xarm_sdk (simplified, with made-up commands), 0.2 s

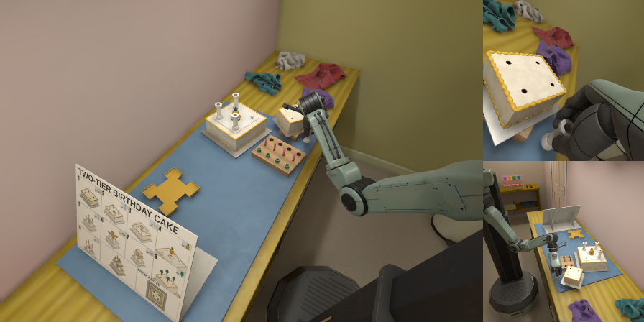R 513 415 90, 3 -1 -100, 99 -16 4, 9, tips 20 39 148, 32 67 150, 8 68 149, -13 49 72. Base. Camera -319 293 790, 57 33 -75, 49 -87 -1
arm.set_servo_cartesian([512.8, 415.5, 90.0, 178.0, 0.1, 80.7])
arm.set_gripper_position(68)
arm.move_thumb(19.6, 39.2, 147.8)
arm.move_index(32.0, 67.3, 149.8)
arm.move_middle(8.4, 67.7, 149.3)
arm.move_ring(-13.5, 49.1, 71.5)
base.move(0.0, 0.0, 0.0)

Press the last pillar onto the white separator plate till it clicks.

arm.set_servo_cartesian([499.9, 425.7, 117.6, 179.0, 1.0, 83.7])
arm.set_gripper_position(0)
arm.move_thumb(22.4, 66.2, 137.4)
arm.move_index(27.8, 52.6, 143.8)
arm.move_middle(7.1, 54.3, 142.6)
arm.move_ring(-13.5, 49.8, 69.0)
base.move(0.1, 0.0, 0.0)
